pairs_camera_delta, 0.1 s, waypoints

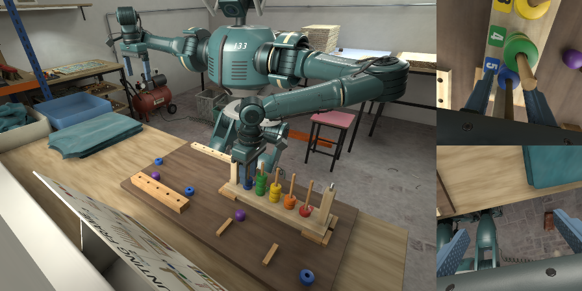R -323 -288 959, 3 85 52, -79 -30 53, 110. L 88 91 697, 2 85 53, -61 43 -67, 39. Base. Camera 530, -3 -85 -52

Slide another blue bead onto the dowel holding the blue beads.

R: position x=-1 y=+0 z=+0 | L: position x=-23 y=-85 z=-52 rotation rx=-0.5 ry=-7.2 rz=-4.8 grip=+7 | base forward=+0 left=+0 turn_left=+0.0
